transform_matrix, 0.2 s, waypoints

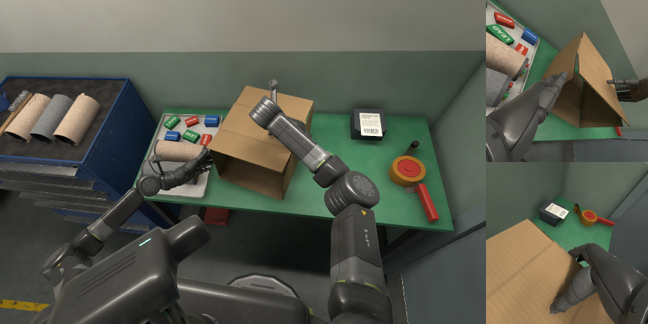R 601 -77 203, 30 22 -93, 8 -97 -21, 96, tips 14 -14 122, 21 106 124, 4 106 125, -13 107 122, -28 104 102. L 453 162 161, 1 -98 -20, -93 -8 36, 30, tips 55 -104 74, 27 -144 97, 4 -154 101, -18 -145 98, -40 -123 85. Base. Camera 32 -105 945, 51 19 -84, 17 -98 -12
right matrix: 0.949 0.080 0.304 0.601 0.011 -0.975 0.224 -0.077 0.314 -0.209 -0.926 0.203; gripper: 0.096; thumb: 0.014 -0.014 0.122; index: 0.021 0.106 0.124; middle: 0.004 0.106 0.125; ring: -0.013 0.107 0.122; little: -0.028 0.104 0.102
left matrix: 0.374 -0.927 0.010 0.453 -0.181 -0.084 -0.980 0.162 0.910 0.365 -0.199 0.161; gripper: 0.030; thumb: 0.055 -0.104 0.074; index: 0.027 -0.144 0.097; middle: 0.004 -0.154 0.101; ring: -0.018 -0.145 0.098; little: -0.040 -0.123 0.085
base: 0.000 0.000 0.000

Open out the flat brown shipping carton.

right matrix: 0.953 0.086 0.291 0.597 0.030 -0.981 0.193 -0.077 0.302 -0.175 -0.937 0.192; gripper: 0.090; thumb: 0.005 -0.006 0.123; index: 0.022 0.105 0.125; middle: 0.004 0.106 0.126
left matrix: 0.380 -0.920 0.098 0.452 -0.138 -0.161 -0.977 0.122 0.915 0.358 -0.188 0.161; gripper: 0.029; middle: 0.005 -0.152 0.103
